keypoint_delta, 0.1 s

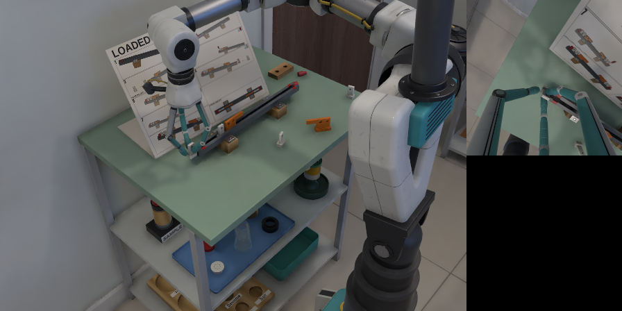R -142 798 945, -1 100 0, 65 0 76, 11, tips 0 -18 199, 8 4 200, -8 4 200. Camera 864, -3 66 75, 100 4 0

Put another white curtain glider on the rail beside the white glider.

R515501514507500508492500492t500500501i493499498m506499498
